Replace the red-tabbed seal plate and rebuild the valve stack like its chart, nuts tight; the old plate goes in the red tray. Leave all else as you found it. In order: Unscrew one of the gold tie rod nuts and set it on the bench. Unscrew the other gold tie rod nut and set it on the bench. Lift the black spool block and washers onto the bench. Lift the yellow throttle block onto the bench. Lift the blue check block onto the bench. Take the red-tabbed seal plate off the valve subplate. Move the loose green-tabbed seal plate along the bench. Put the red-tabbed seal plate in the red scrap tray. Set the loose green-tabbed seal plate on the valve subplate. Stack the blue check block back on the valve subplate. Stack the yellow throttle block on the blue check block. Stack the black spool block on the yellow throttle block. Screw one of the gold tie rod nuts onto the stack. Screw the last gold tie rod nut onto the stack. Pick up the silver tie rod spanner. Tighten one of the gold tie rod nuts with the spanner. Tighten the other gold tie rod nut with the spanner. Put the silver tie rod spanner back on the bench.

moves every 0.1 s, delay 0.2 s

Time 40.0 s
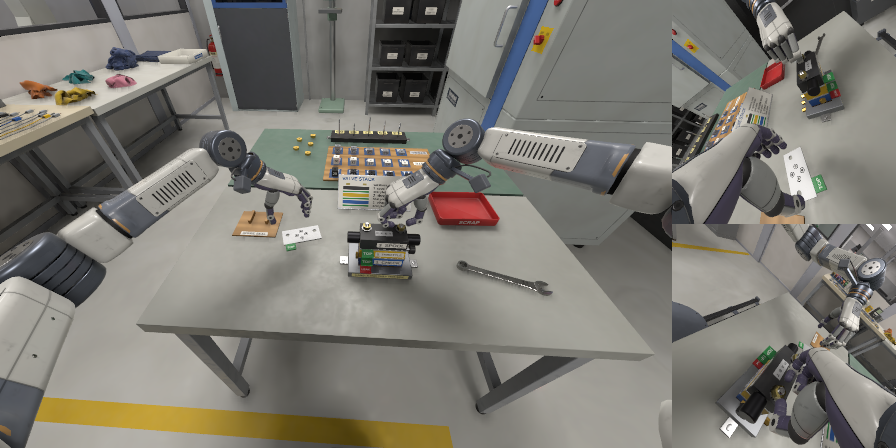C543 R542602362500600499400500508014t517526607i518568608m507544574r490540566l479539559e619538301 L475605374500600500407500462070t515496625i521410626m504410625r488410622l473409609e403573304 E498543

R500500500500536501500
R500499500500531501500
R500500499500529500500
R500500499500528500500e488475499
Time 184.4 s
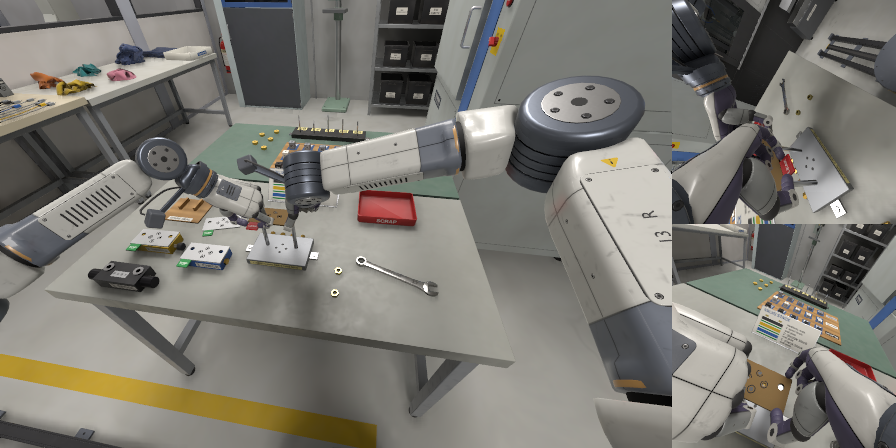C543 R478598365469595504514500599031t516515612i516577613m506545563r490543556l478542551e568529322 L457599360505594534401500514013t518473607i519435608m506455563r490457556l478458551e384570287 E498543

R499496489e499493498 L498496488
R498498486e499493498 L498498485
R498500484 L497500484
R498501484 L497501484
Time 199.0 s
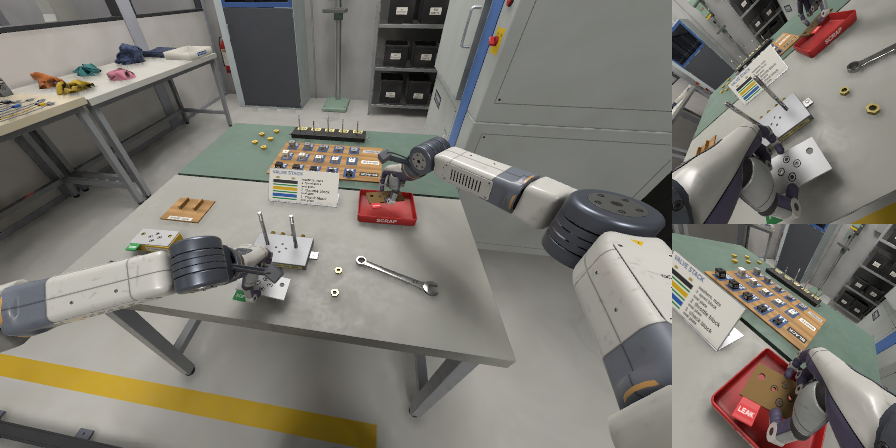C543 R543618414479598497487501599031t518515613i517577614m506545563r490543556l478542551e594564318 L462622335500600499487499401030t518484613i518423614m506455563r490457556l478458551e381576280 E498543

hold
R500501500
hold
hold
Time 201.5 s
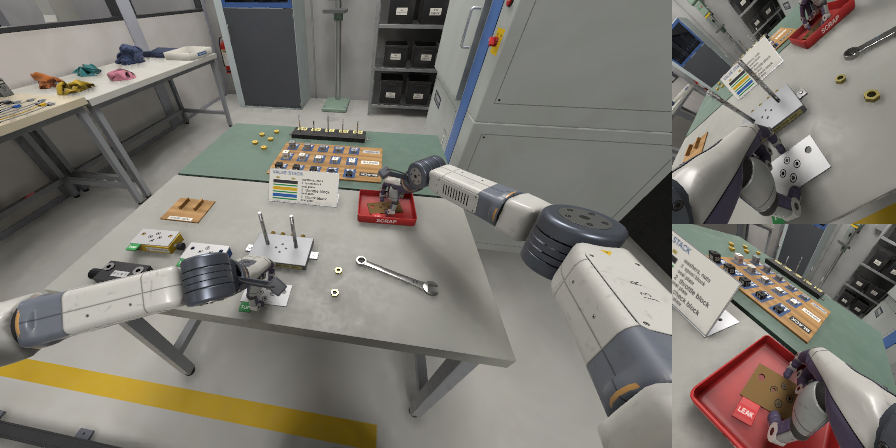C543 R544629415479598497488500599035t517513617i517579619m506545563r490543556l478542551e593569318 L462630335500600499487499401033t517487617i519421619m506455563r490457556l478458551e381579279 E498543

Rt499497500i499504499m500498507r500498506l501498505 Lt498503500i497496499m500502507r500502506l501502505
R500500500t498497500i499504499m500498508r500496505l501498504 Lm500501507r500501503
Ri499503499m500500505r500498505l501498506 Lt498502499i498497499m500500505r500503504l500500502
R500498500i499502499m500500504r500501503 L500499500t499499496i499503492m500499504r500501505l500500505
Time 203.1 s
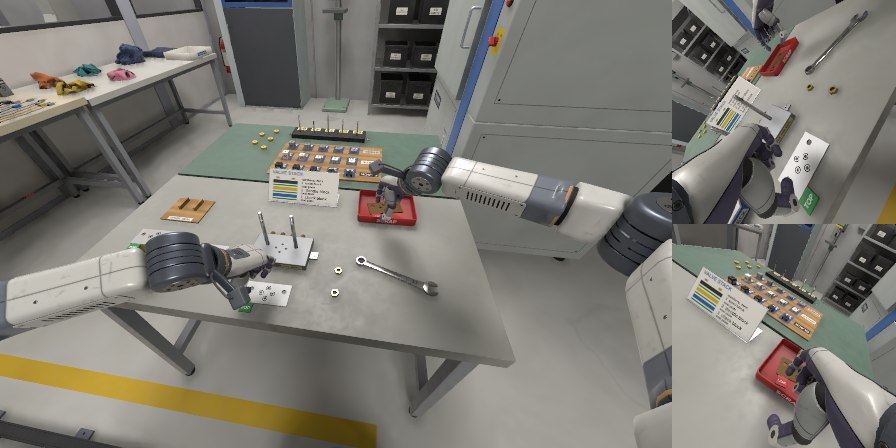C543 R533611384475597500498499600040t515509617i515585617m506543574r490541566l478539559e613559308 L459621333491599506441500419017t516476605i517430606m506456573r490460565l479461559e374570273 E498543

R481498450499505502500e506498496 L496500496503518502500
R480498449499504502500e501502499 L496500496503518502500
R479498450500504502500e495504503 L496499496503518502500
R478500452500504502500e490504507 L496500496503519502500
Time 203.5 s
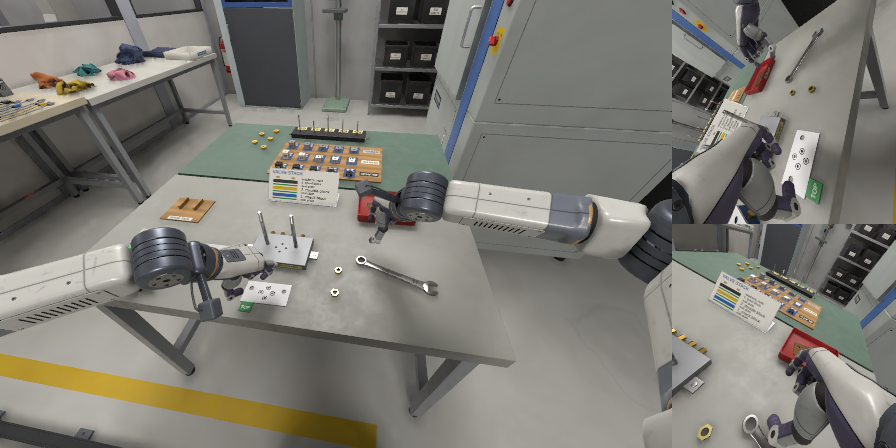C543 R525610362472596502506499600040t515509617i515585617m506543574r490541566l478539559e615559307 L458620331490599513422500438025t516481606i516425608m506456575r490460566l479461560e372567269 E498543

R474502459499504502500 L496500497504519502500
R468505467499503501500 L495500497504519502500
R460508476 L495499496504518501500
R455511483500501500500e453510525 L495499496504518501500
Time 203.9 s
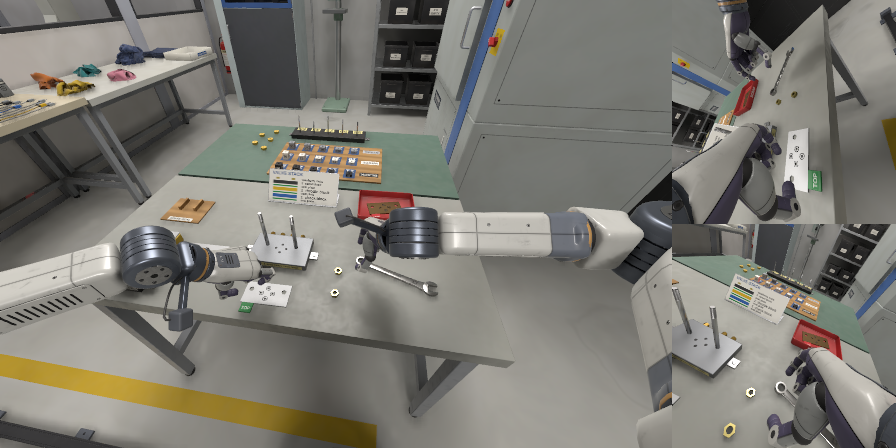C543 R517611345470595504511499599040t515509617i515585617m506543574r490541566l478539559e611561309 L456620330491598520409500458025t516481606i516425608m506456575r490460566l479461560e371566266 E498543

R451513489e448512523 L495500497504519501500
R449513492e446511520 L495500497504519501500
R450515493e448512515 L496500497504518500500
R454516493i500499500e450514509 L496501497503516500500
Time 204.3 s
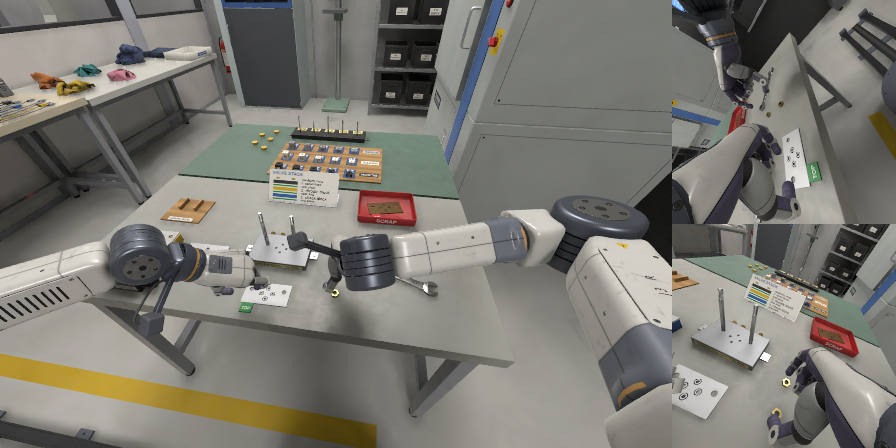C543 R495615337470595505513500599040t515509617i515585617m506543574r490541566l478539559e586567321 L454620329496596528401500487025t516481606i516425608m506456574r490460566l479461560e369564263 E498543

R461517494t500500499i500500499e460513505 L497505497503514500500
R471517496 L497509498502510500500
R483515498 L498511499501506500500
R491511499 L499512499
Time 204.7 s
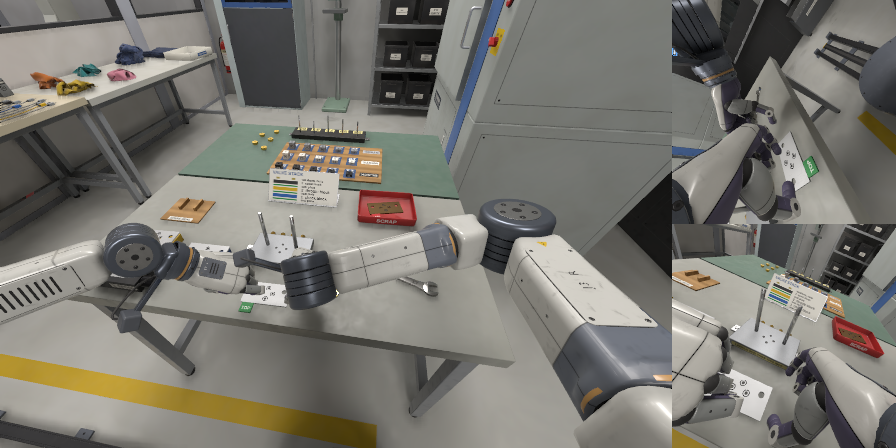C543 R477622334470595504513500599039t515509616i515584617m506543574r490541566l478539559e569572324 L453621328503594533400500509025t516481606i516425608m506456574r490460566l479461560e369565262 E498543

R497506500 L500510499500501500500
L501506500
L501503500
L500501500
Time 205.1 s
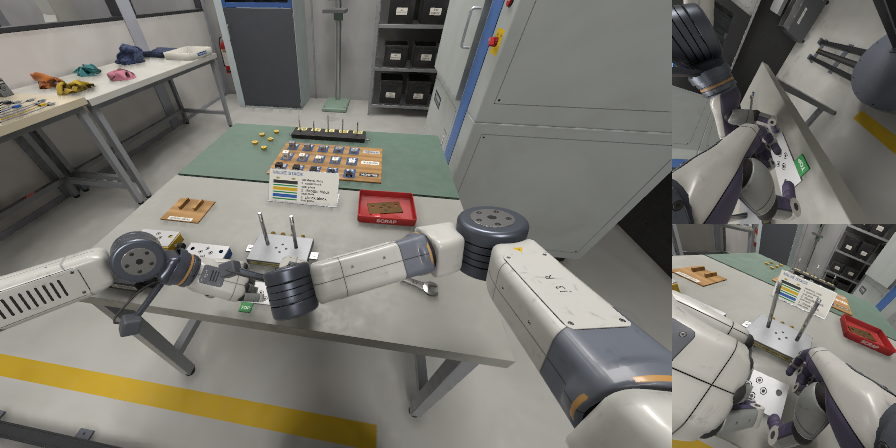C543 R474626333470595504513500599040t515509616i515585616m506543574r490541566l478539559e566574323 L453625327504594533401500513025t516481606i516425608m506456574r490460566l479461560e369566262 E498543

hold
hold
R502506500500499501500 L502505499501499500500
R503511500500497501500t500500499i500499500 L503511498501498500500
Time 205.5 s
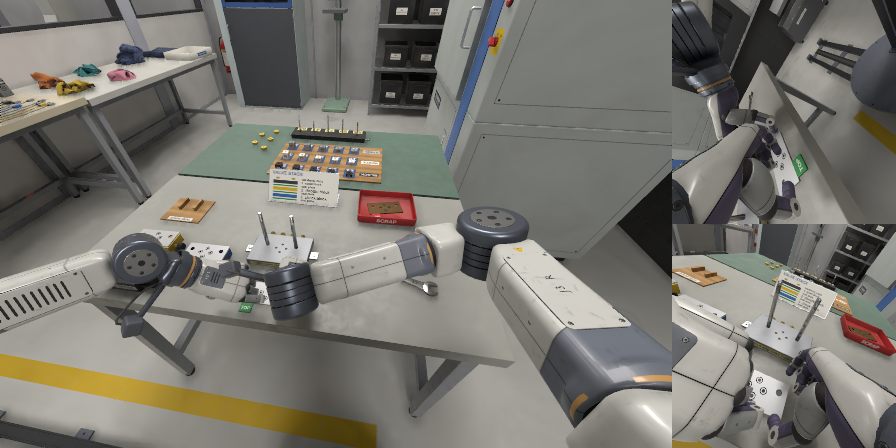C543 R474626333470595504513500599040t515509616i515585616m506543574r490541566l478539559e566574323 L453626327504594533401500513025t516481606i516425608m506456575r490460566l479461560e369566262 E498543

R503512500 L503513499500498500500
R501509500t500501500 L501512500
R500507500t500501499i500499499 L500511500t500498500i501503499m500500499r500500499l500500499
R499505500t500503496i500498496 L499510499t500496500i500504500m500500499r500499500l501500500
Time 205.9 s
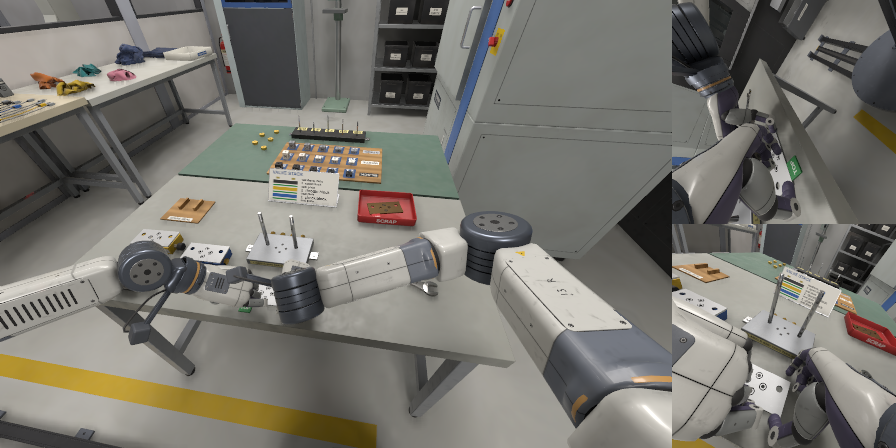C543 R474630333469595504511500599039t515510615i515584616m506543574r490541566l478539559e568577322 L454631327504594534401500511025t516481606i516425608m506456574r490460566l479461560e370568262 E498543

R500504500t500506500i501495500 L500508500t500495499i500505499r500500499
R500503500t500501497i500499497 L500506500t501488497i502511496m500500497r500499498l500499498
Rt500504500i500495499 Lt500500499i500502500m500500501r500500501l500499500
Rt500509498i501490497m500500497r500500497l501501498 Lt501494499i501507499m500500499r500500499l500500499
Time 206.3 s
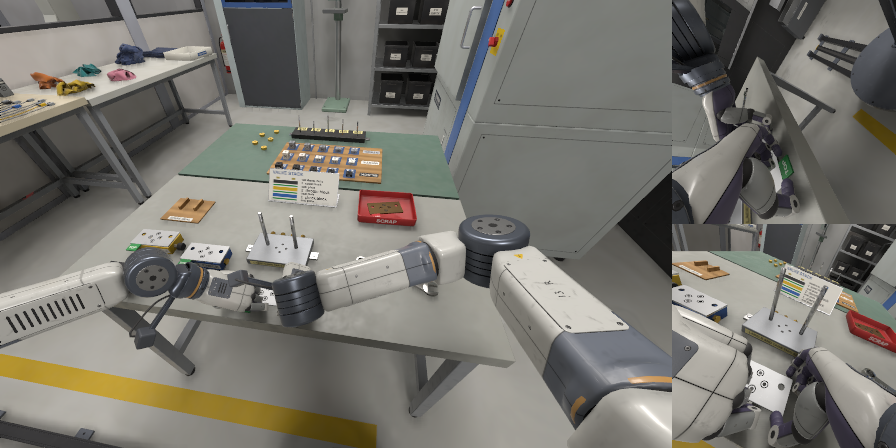C543 R474632333469595504511500599033t516514613i516580615m506543574r490541566l478539559e568578322 L454634327504594534401500511016t516475605i517431606m506456573r490460565l479461559e370569263 E498543

Rt500499499i500502499m500500501r500500501l500500501 Lt500504501i499495503m500500502r500500502l500500501
Rt500500499i500501500m500500501r500500501l500500501 L499502501t500498501i500503501m500500499r500500499
Rt499502499i500498499m500500499r499500500l500500499 Lt501494498i501507498m500500497r500500497l500500498
R500501501t500504499r500500497 Lt502483495i503516494r500500497
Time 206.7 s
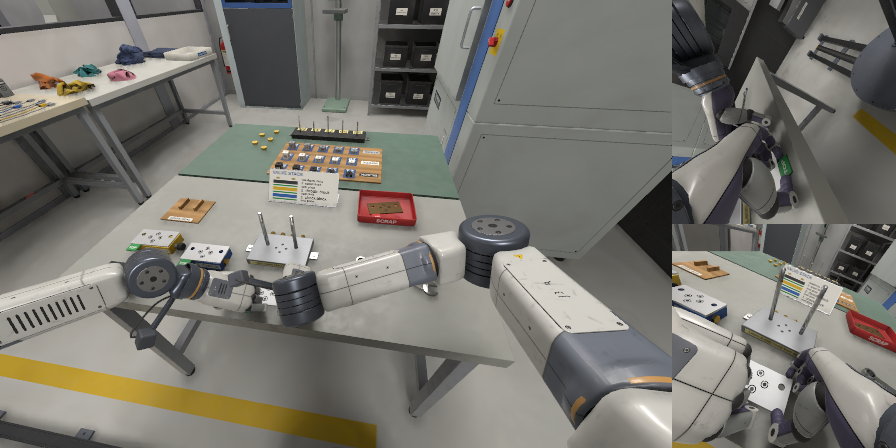C543 R474632334469595504511500599032t516515611i515579612m506543574r490540566l479539559e568578322 L454634327504594534401500511014t516475605i518434606m506456573r490460565l478460559e370569263 E498543

Rt500502500m500500497 Lt503478491i504520490m500500497r500500497
R500502501t500503499i500498499 Li504521489m500500497r500500497l501499498
Ri500497499m500500498l500500499e499497501 Lt503476489i504522488m500500497l501499498
R500500500t500504499r500501499 L500501501m500500497r500500497l501499498
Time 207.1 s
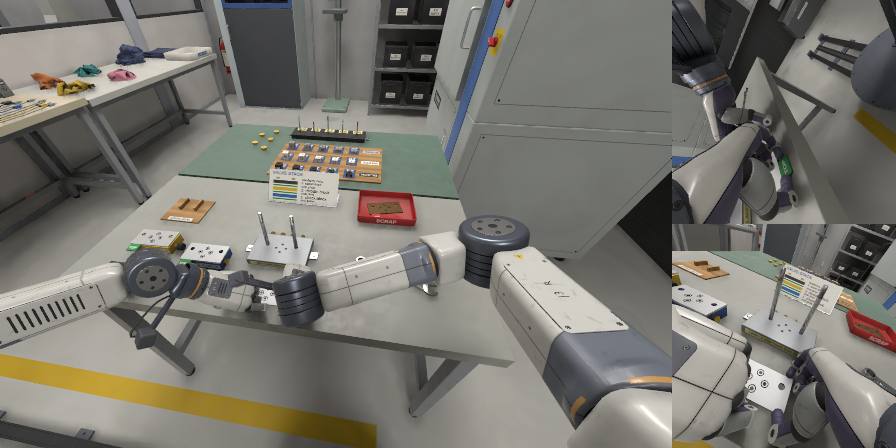C543 R474632334469595504511500599031t515515611i515578612m506543571r490540563l479539557e568578322 L454634327504594534401500511013t517473606i518434607m506456569r490460562l478460556e370569263 E498543

R500497500t500505499i501496499r500501498l500501498 L500496501t503477489m500500497r500499497l500500498e499495501
R500492501t500506499i501495498m500500499 L499492500m500500497l500500498
R500489501i501494498m500500498 L500488500t502479489i503520489m500500497r500499497l500500498
R500490500t500507499i501493498r500500499 L500489499t502483492i503516492m500500497l500499498
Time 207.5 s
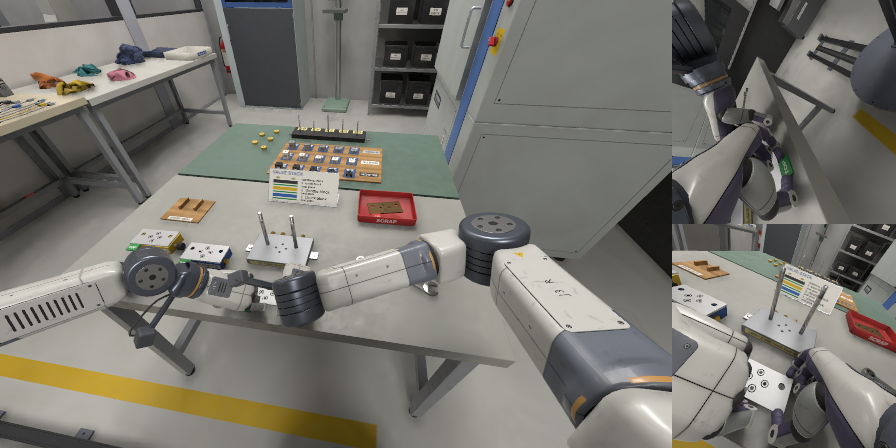C543 R474631333469595504511500599031t516515611i516578611m506543570r490541561l478540555e568576322 L454632327504594534401500511012t517473607i518435608m506456565r490459558l479460553e370567263 E498543

Rt500508498r500500498l501500499 Lt501488494i501512494r500499497l500499498
Rt500510498i501493498m500501498 Lt500490495i499510495m500499498l500499498
Ri501492498l500500498 Lt500489495r499499499
Rt501511498i501491498r499501498 Lt501492496i501509496m500499500r499498500
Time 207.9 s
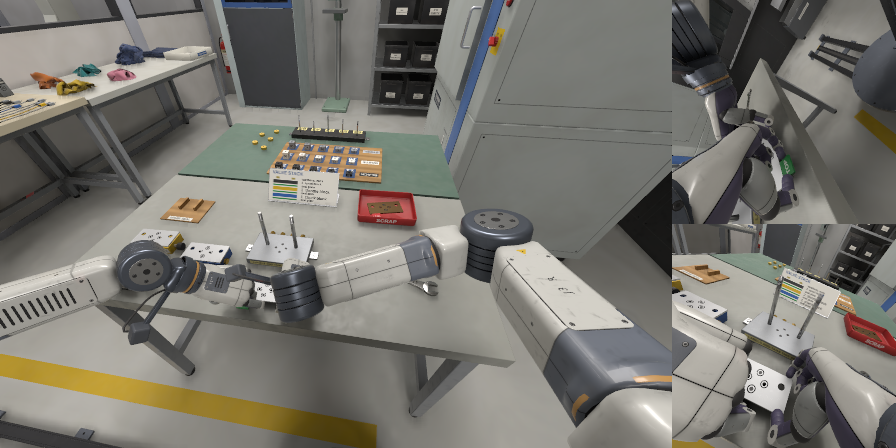C543 R474628334469595504511500599031t515515611i516578611m506544567r490541560l479540554e568575323 L454629327504594534401500511012t517473607i519435608m506456562r490458555l478458551e369566262 E498543

R500497499i501490497m500500499l500501499 L500496501t501490495i501511495
R500491499t501512497i501489497m500500498l500501499 L499491501t501494497i501507497r500499500
R499484500499501500500t500513497i501488497r500501499 L499484501t501493496
R499480500t500514497m500500498l500500499e497486503 L499480500500501500500t501494497
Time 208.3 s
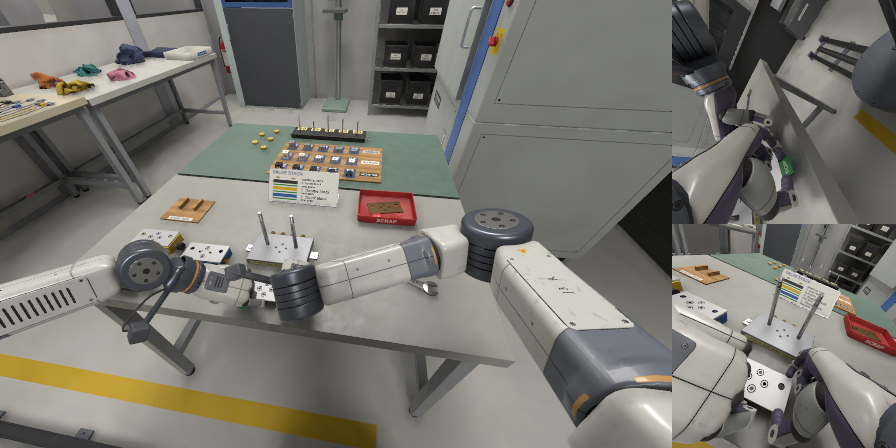C543 R474627333469595504511500599031t516515611i516578611m506544566r490542558l478541553e568575323 L453628327504594534401500511013t517473607i518435608m506455562r490456555l478458550e369566262 E498543

R499477500500501500500i501487496r500501498e497485503 L499477500
R499475500i502487496l500500499 L499476501500501500500
R500475500500501500500 L499476501500501500500
R500476501 L499476502
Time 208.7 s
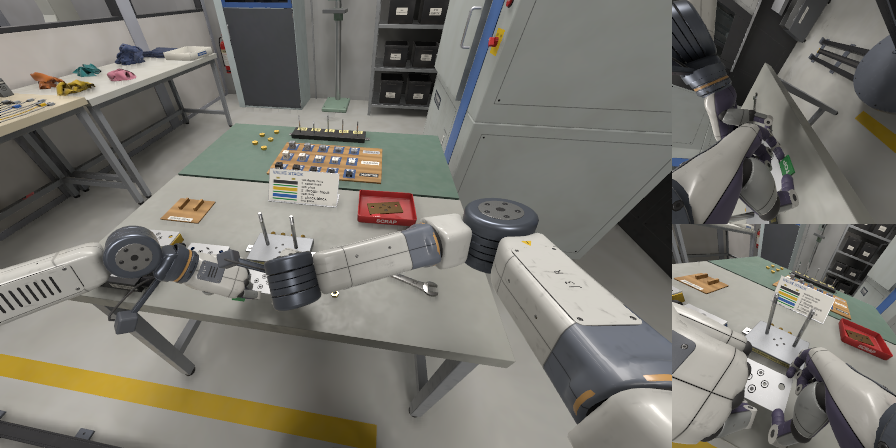C543 R474618333469595504512500599031t515515611i515578611m506544564r490543557l478541552e567570324 L453619327504594534401500512013t518473607i518435608m506455562r490457555l478458550e369564262 E498543

R500479503 L499478504500501500500
R500481506 L500481506
R501484509500501500500 L501484509
R502486511e501488501 L502486511
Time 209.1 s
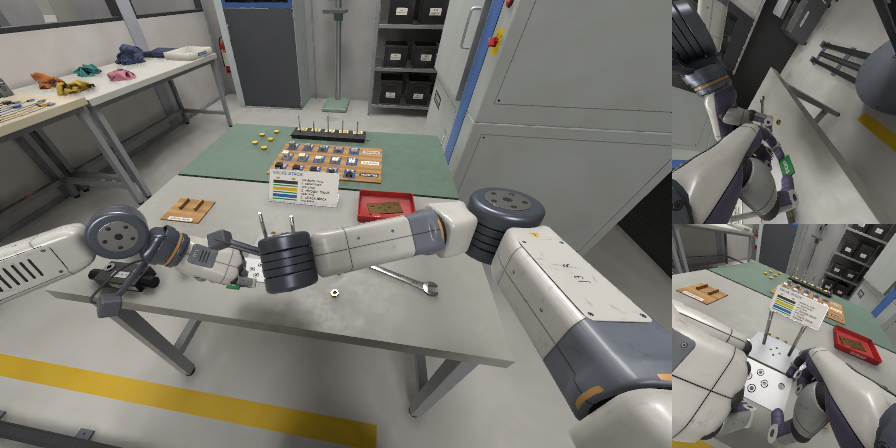C543 R474608335469595504513500599031t516515611i516578611m506544564r490543556l478541551e567566325 L453609329505594534401500514013t518473607i518435608m506455562r490457555l478458550e369561262 E498543

R502487512 L502488512
R502488513 L502488512
R502488513 L502488513
R502489513 L502489513
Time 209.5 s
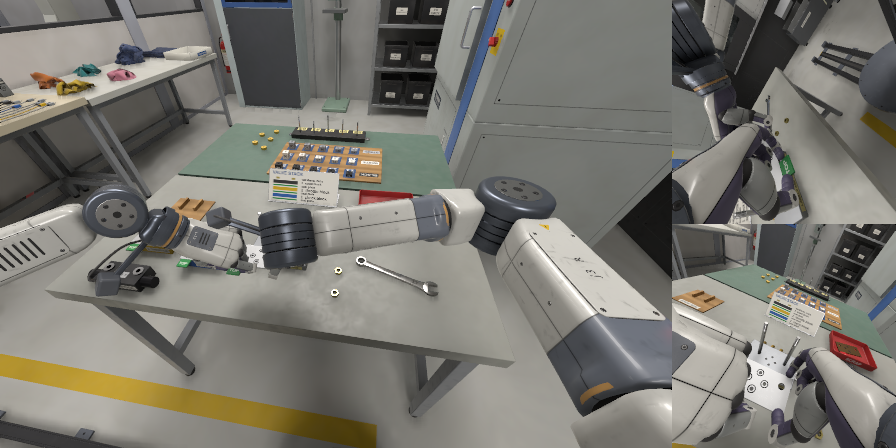C543 R475603340469595504514500599031t515515611i516578611m506544564r490543556l478541551e568561325 L454604334505594534401500514013t518473607i518435608m506455562r490457555l478458550e370561267 E498543

R502489513 L501489513
R502489513 L502489513
R502490513 L502490513
R502492513 L502492513
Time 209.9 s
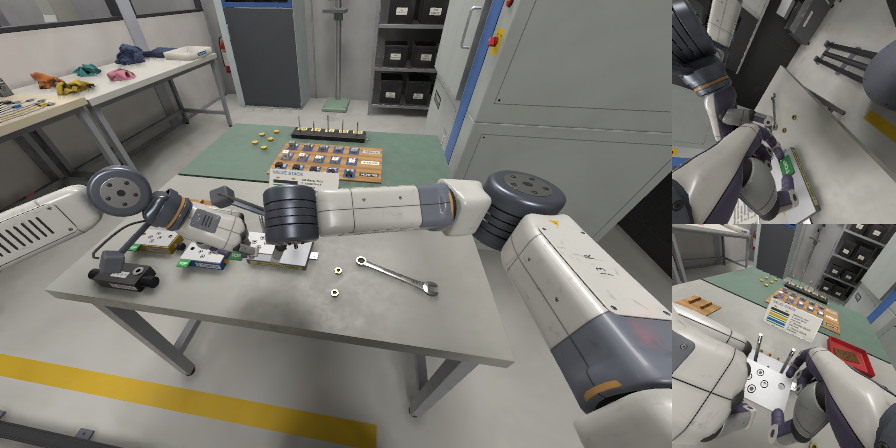C543 R475599344469595504514500599031t515515611i516578611m506544564r490543556l478541551e569560325 L454599338505594534401500514013t518473607i518435608m506455562r490457555l478458550e372560270 E498543

R502495513 L502495513e505497510
R502497513 L502497513e505496510
R502499513 L502499513
R502500514 L502499513
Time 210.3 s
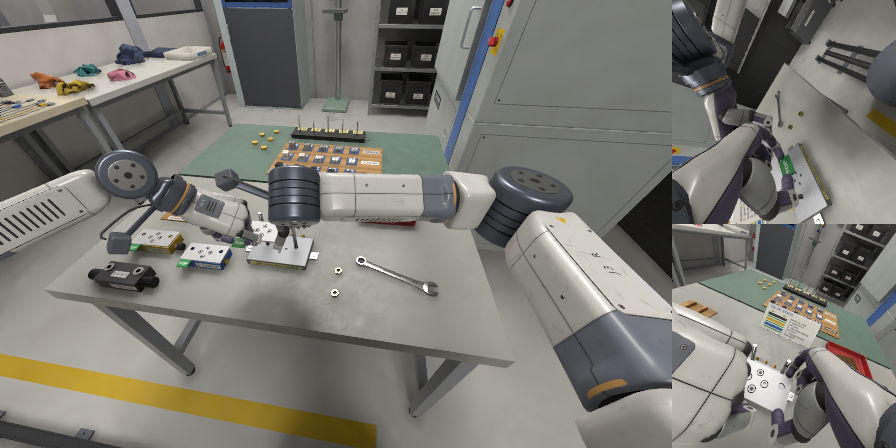C543 R476595351469595504514500599031t515515611i516578611m506544564r490543556l478541551e571558325 L455596345505594534401500514013t518473607i518435608m506455562r490457555l478458550e375559276 E498543

R502500514t501514496m500501499 L502500514
R502500514e502495500 L502500514
R502500513e501495500 L502500513
R502500514e500498500 L502500513t499495497
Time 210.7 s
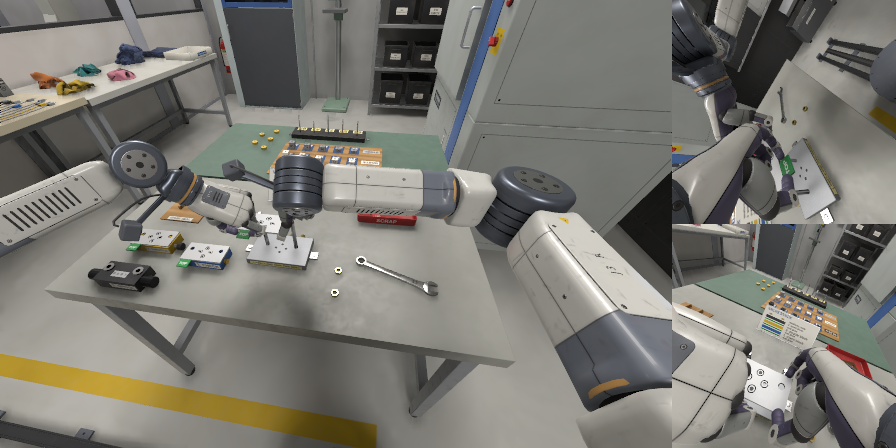C543 R477595356469595504514500599031t515515611i516578611m506545563r490543556l478541551e571558325 L456596350505594534401500514013t518473607i518435608m506455562r490457555l478458550e377559279 E498543

R502501513e500501500 L502501513
R502501513e500501500 L502501513
R502501512 L502502512
R502502509 L501502510
